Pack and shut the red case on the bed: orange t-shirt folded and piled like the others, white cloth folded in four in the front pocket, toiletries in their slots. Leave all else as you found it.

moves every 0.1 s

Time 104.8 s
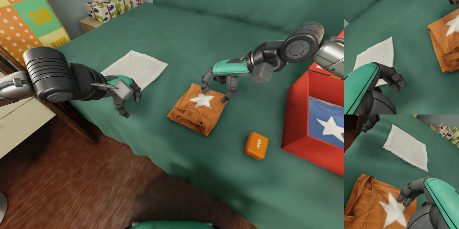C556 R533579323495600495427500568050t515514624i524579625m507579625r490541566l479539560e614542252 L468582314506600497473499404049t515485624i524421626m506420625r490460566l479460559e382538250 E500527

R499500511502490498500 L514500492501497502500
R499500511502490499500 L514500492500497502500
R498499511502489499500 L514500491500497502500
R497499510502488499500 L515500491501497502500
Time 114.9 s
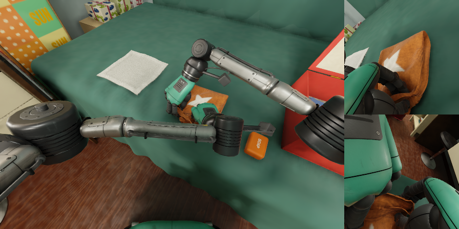C556 R506603324505600504422507438001t515544621i524560625m506559624r490542556l478541551e574552278 L529603310500599512504512401001t516459622i524441625m507443624r490459557l478459552e443556279 E500527

Rt504525487 Lt503473486i497516494r500499499l500499499
Ri497483493 L500504501
Rm498486493 Lt504472486r500498499
R502503501i497482493r500501500
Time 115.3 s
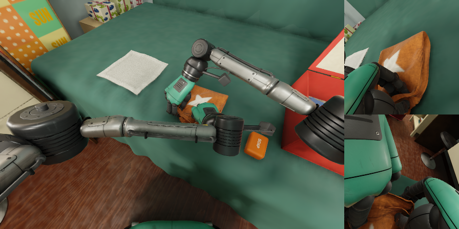C556 R506603324505600504422507438001t515543621i524560625m506559624r490542556l478542551e574552278 L529603310500599512504512401001t515459622i523442625m504444624r490458556l478458551e443556279 E500527

hold
R502504501 Lm501514493
Rt504526487m500486493 Li497516493
Lr499499500
hold
Rm500485493
Rt504526486
R501503501 L499503500
R501500501 L499500501
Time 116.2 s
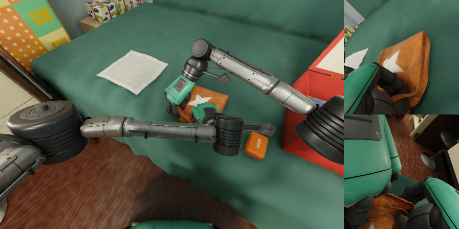C556 R506603324505600504421507438001t515544622i524560625m505558625r490543556l478542551e574552278 L529603310500599512503512401001t515459622i522441625m503444624r490457556l478458551e443556279 E500527

R502497501 L499496501
R502493502i496482493 L499492501499500500500
R501489502 L500489501499500500500
R500486501 L501487501498500500500
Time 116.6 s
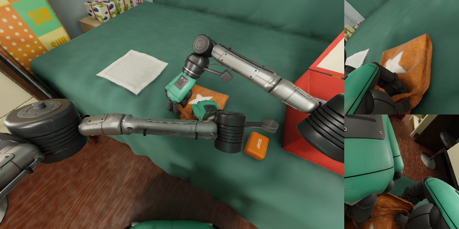C556 R507600324505600504421507438000t515543622i524559625m504557624r490543556l478542551e575551278 L529600310500599511503511401001t515459622i522441625m503444624r490457556l478458551e443555279 E500527

R500486501t504527486i497482493 L501486501
R501486502499500500500 L501486502499500500500
R501486502499500501500m501486493 L501486502499500500500
R501486502 L502485502498500500500
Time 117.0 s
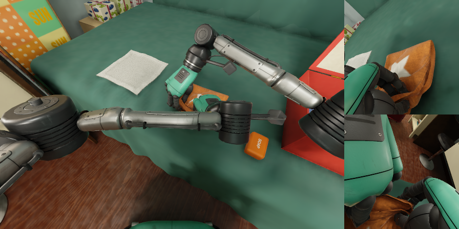C556 R507594325505600503421506438000t516544622i525559626m505556624r490543556l478542551e575549279 L529594310500600509503509400001t515459622i522441625m503445624r490457556l478458551e444553280 E500527

R501486502i495482492 L502486502e503491503
R501486503499500500500t503528485 L502486503499500500500
R502487503499500501500i496481492 L502487503499500500500
R502488503i497481492 L502488503498500500500
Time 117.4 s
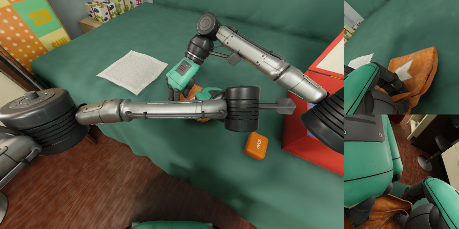C556 R507589326504600503421505438000t517544622i524559626m507556624r490543556l478542551e574547280 L530589312500600507503507400001t515459622i522441625m503445624r490457556l478458551e445550281 E500527

R502489504 L502488503
R501490503499500501500 L502489503499500500500
R502492502 L502491503499500500500
R502495502
